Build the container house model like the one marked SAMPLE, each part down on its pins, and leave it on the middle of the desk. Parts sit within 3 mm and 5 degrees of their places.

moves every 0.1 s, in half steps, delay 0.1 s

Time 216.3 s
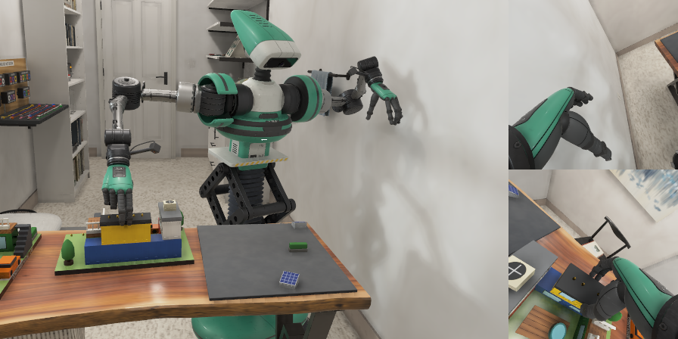C514 R418605535501600498528498404057t515510625i524582625m506582626r490543555l478542551e391533637 L620548666500600499445501583096t515512623i521394624m504394625r487393622l472396602e612543760

R514458497500496500500i500497500m500497499r500497510e499506504
R528454493501492499500t501510500i499495500m500494499r500499507l501498506
R556462487501486499500t500503500i500498500m500498500r500500503l500500502
R580478482500480500500t500503500i500497500m500498500r500500501
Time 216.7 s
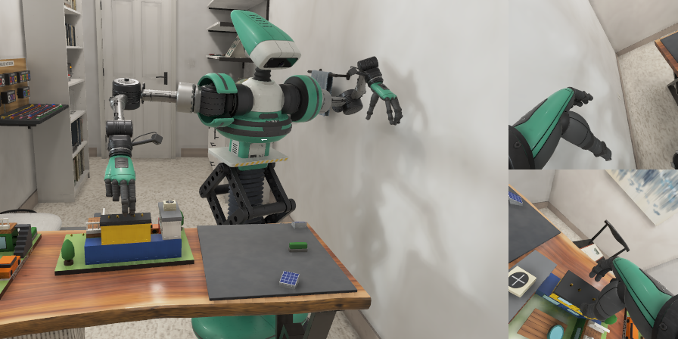C514 R421597534501600498531498405052t515513625i524580625m506580625r490540565l479539559e391534638 L620548666500600499445501583096t515512623i521394624m504394625r487393622l472396602e612543760

R600492478501476501500t500499500i500499500m500501500
R607500476500474500500t500499500
R611508475500474500500i500501500m500501500
R610514476500474500500
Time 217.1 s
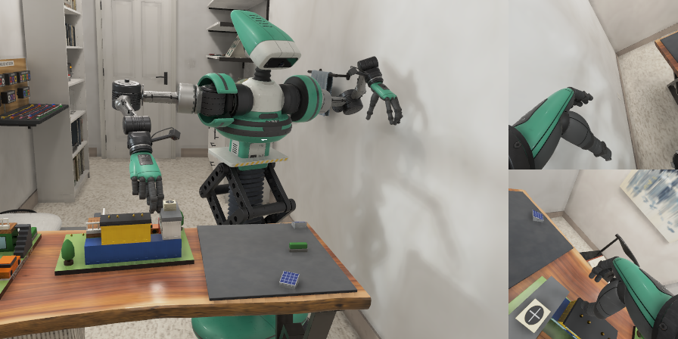C514 R440595530501600499546499411048t515515625i524578625m506579625r490540566l479539559e394535628 L620548666500600499445501583096t515512623i521394624m504394625r487393622l472396602e612543760

R608522475501474499500
R607530476501474499500
R604534477500474500500
R604534477500474500500
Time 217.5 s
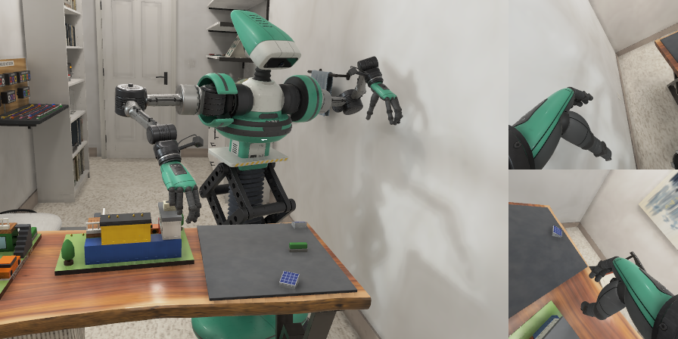C514 R463599525501600500562499422049t515515625i524579625m506579625r490540566l479539559e401537613 L620548666500600499445501583096t515512623i521394624m504394625r487393622l472396602e612543760

R605532478500474500500
R605534478499474499500
R604534477499474499500e572516441
R604534477500476500500e580514441
